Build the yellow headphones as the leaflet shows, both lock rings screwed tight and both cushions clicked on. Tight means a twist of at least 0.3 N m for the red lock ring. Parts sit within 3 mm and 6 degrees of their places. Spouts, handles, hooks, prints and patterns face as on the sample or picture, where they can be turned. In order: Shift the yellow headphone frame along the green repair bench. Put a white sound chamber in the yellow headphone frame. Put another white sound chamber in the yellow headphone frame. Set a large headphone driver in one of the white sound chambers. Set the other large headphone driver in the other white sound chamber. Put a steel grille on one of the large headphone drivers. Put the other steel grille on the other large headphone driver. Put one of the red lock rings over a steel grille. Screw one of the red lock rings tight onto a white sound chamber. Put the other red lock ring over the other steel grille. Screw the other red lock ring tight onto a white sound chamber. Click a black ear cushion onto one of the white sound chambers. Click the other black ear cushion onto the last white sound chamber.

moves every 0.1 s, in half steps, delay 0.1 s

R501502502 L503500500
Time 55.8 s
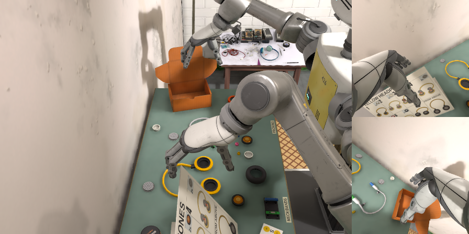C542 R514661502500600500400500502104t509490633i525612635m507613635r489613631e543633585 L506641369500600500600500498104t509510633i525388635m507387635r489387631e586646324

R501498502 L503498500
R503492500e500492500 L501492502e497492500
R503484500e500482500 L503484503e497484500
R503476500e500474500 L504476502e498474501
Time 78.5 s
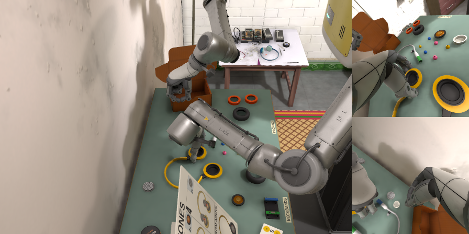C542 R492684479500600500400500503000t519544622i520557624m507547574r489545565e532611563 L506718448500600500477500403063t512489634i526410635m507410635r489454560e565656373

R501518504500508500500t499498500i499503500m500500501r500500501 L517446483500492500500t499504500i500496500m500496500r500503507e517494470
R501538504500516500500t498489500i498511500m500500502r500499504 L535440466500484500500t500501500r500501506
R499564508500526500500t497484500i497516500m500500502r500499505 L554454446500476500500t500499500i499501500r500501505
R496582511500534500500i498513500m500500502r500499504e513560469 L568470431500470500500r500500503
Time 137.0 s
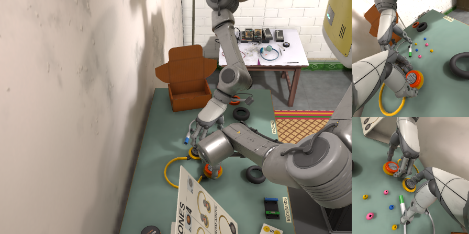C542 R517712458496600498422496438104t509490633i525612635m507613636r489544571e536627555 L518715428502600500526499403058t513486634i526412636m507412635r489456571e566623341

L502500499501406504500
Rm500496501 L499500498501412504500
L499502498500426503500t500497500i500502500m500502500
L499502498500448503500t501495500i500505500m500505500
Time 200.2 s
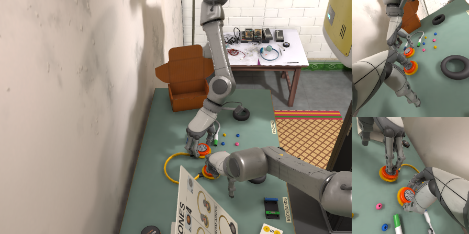C542 R510715450500600499422500437045t513519634i526580635m507580635r489545563e526610534 L524713413497600504548505412104t509510633i526388635m507387635r489456571e585622330

R500502500500508500500t503533491
R500502500500510500500t503533491r500502499 Lm500507503
R500502500502516499500t503533491
R500502500502520499500t503533491
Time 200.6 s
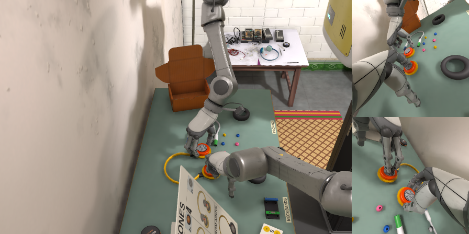C542 R510715450500600499418499442045t513519634i526580635m507580635r489546561e526610534 L524713413497600504548505412104t509510633i526388635m507387635r489456571e585622330

R500502500500514500500t503533491
Rt503533491
Rt503533491
Rt503533491
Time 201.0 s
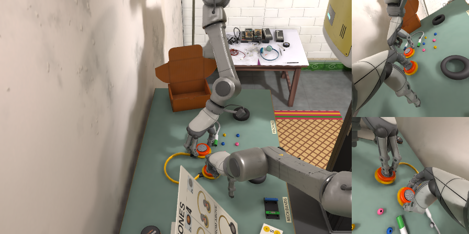C542 R510715450500600499415499448045t513519634i526580635m507580635r489547560e527611533 L524713413496600504548505412104t509510633i526388635m507387636r489456571e585622330

Rt504538489i498484496m500484495
R500502500500504500500t504541487i497482496m499482494 Lm500506502
R500502500500508500500t504541487
R500502500502514499500t504541486m499482494
R500502500502520499500t504541486e500500484
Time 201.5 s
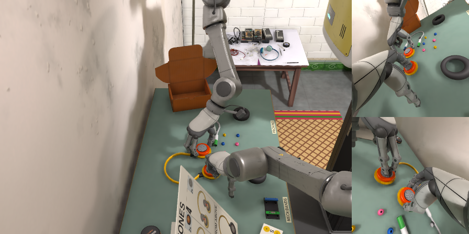C542 R510715450500600500412500452045t513519634i526579635m507580635r489547560e527612533 L524713413497600504548505412104t509510633i526388635m507387635r489456571e585622330

R498502501500524500500t504541487
R500502500500496500500t504541487 L500502500500500500500
Rt505542486
Rt505542486
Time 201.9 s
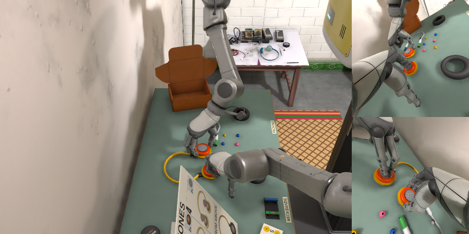C542 R510715449500600500412500452045t513519634i526580635m506580635r489547560e527612532 L524712413495600506548507412104t509510633i526388635m507391637r489456571e586622330

Rt504541486 Lm500500499
Rt504541486 Lm500499499
Rt504541487i498481495 L503502503t501496501i500502501
Rt504541487 L501490504499498498500t501493501i500505501m500503500
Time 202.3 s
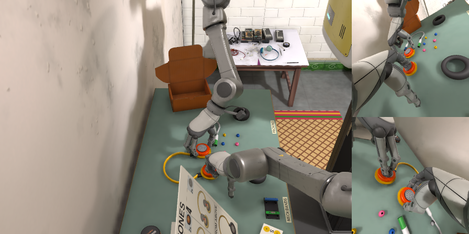C542 R510715449500600500412500453045t513519634i526580635m506580635r489547560e527612532 L524712413496600505548506412103t509509633i526388635m507390636r489456571e585622330

Rt504541487 L499480508499494498500t501491500i500508500m500506499
Rt504541487 L493484514496488498500t502490500i500509500m500509500
Rt504541487 L489494522496482498500t502491500i500509500m500510500
Rt504541487 L486500524496480498500t502490500i500510500m500510500
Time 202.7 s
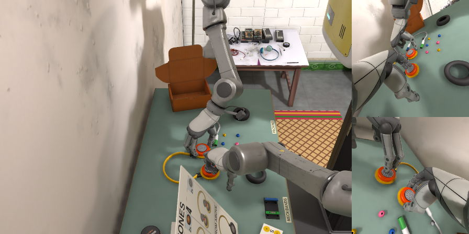C542 R510715449500600500412500453045t513519634i526580635m506580635r489547560e527612532 L522709416497600503555504417080t511496634i526400636m507400636r489456571e587625331

Rt504541487 L486500524499478498500t501495500i500510500m500510500
Rt504541487 L486500524499478498500t501496500i500508500m500505500
Rt504541487 L488502523496478498500t501496500i500503500m500505500
Rt504541487 L486502524496478498500i500502500
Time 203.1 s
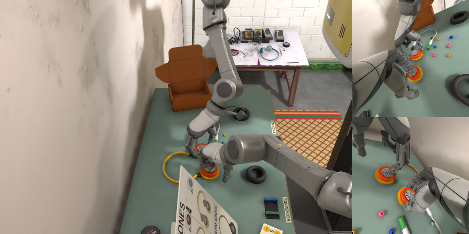C542 R510715449500600500412500453045t513519634i526580635m506580635r489547560e527612532 L519709421499600500570500428062t512489634i526410636m507410636r489456571e588635335

Rt504541487 L486502524499480498500t500496500i500502500m500503500
Rt504541487 L486502524499480498500t501487499i499508499m500508499r500500497
Rt504541487 L489506522497480500500t500497500i500501500m500502500r500501500
Rt504541487 L494516515497486500500t499503500i500498500m500498500r500500501
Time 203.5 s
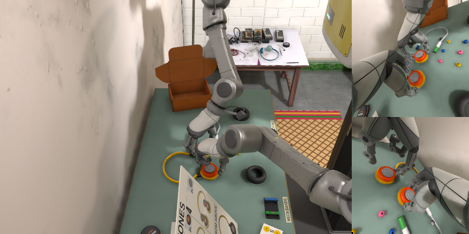C542 R510715449500600500412500453045t513519634i526580635m506580635r489547560e527612532 L516710425501600499579499438048t514480634i525416635m507416635r489457569e588643341

Rt504541487 L499528508
Rt504541486 L501530504500498500500i500498500
R501502502t504541486 L501526502
Rt504541487 L501514502
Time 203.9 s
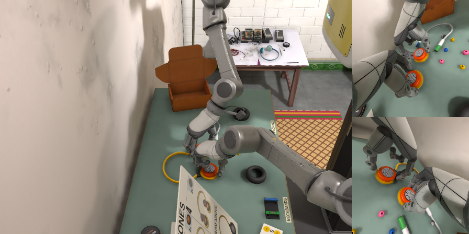C542 R510715449500600500412500453045t513519634i526580635m506580635r489547560e527612532 L516715426501600499581498441059t513486634i526412636m507412635r489456571e589647344

Rt504541487
Rt504541487
Rt504541486
Rt504541486
Rt504541487
Rt504541487 Lt500497500i500502500m500502500
Rt504541487 L500498500501504502500t501495500i500505500m500505500
Rt504541486i497481495 L499496498503506503500t501495500m500505500
Rt504541486 Lt501496500i500505500m500505500
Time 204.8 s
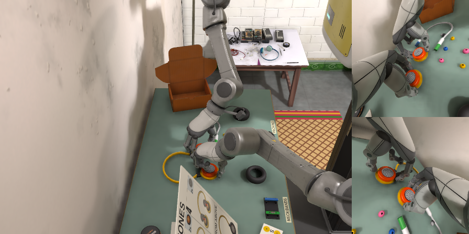C542 R510715449500600500412500453045t513519634i526580635m506580635r489547560e527612532 L515715426500600500579499439052t513483634i526415636m507415635r489456571e589646344

Rt504541486 Lt501496500i500506500m500499500
Rt504541486 Lt500501500i500501500m500501500
Rt504540487 L501500502500502500500t501485498i499507499m500508498r500500498
Rt504540487 L501502502500506500500t502471493i498514497m500515496r500500497
